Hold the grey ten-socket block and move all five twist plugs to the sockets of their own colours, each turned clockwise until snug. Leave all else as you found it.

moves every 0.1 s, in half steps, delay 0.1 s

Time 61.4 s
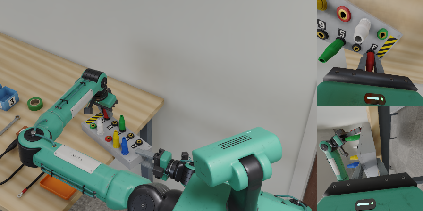C542 R480854572411501545501600499040e607846497 L451845617514597522414500552021e409786518

hold
L499498497502492501500
L499498497502478501500
L499498497500458500500
L499498497500440500500
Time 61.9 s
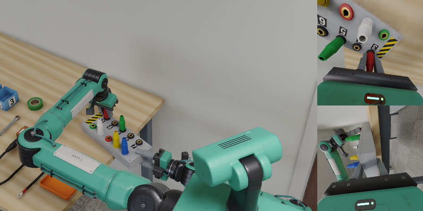C542 R480854572411501545501600499040e607846497 L451845617510597524408500538021e408786518

L499498497502430501500
L497498496502424501500
L497498496502424501500
L497496496502424501500
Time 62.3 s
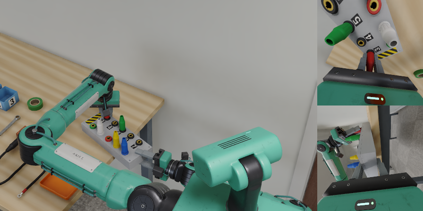C542 R480854572411501545501600499040e607846497 L450845617497597525401500486021e410784520

L497496496502426501500
L497496496502426501500
L497496496501426503500e524472532
L498496495501424503500
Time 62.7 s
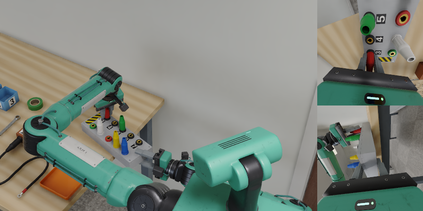C542 R480854572411501545500600499040e607846497 L449845616484597519423500436021e414778525

L498494495502426501500
L500494496501428503500
L500494496501434503500
L500492496501446503500
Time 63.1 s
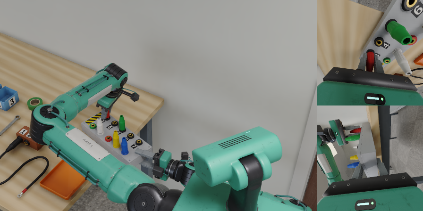C542 R480854572411501545500600499040e607846497 L449845616476597508466500406021e419773530

L500492496501462503500
L502492496501478503500
L502490496
L501490498500502500500
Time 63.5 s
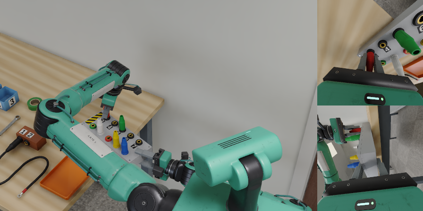C542 R480854572410501545501600499040e607846497 L449845616474597503484499401021e421771532

L501488498502506501500
L501488498502506501500
hold
hold
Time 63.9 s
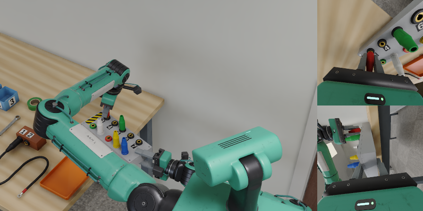C542 R480854572411501545501600499040e607846497 L449844616475597504481500402021e421771532

hold
L502490496
L502482496
L500472496
L502464492500502500500e495504496
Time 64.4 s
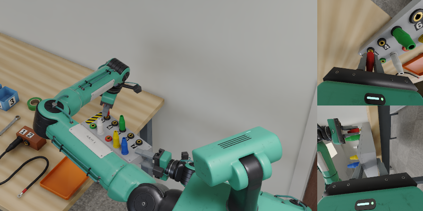C542 R480854572411501545501600499040e607846497 L449841616475597505481500402021e420771531

L504446473500508500500
L508434448500514500500
L512440426500520500500
L514462411500524500500
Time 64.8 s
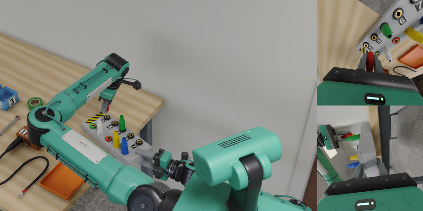C542 R480854572411501545501600499040e607846497 L450829607475597508472501404021e413776524

L515492405498526499500
L513516410497524501500
L510540434497516501500
L508554461498510499500
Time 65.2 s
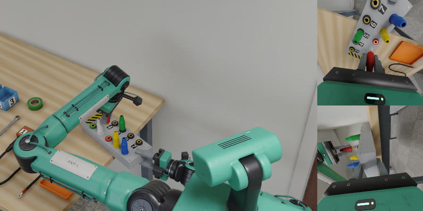C542 R480854572411501545501600499040e607846497 L452832590477597512457500410021e406793513

L504548482
L502532492
L502516496
L502506496
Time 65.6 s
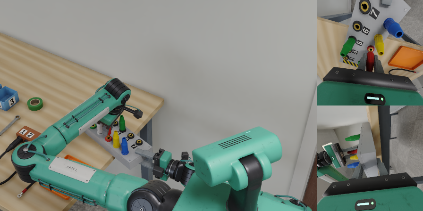C542 R480854572411501545501600499040e607846497 L453840588477597511455500411021e405796511

hold
hold
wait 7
L499498497
L499504497
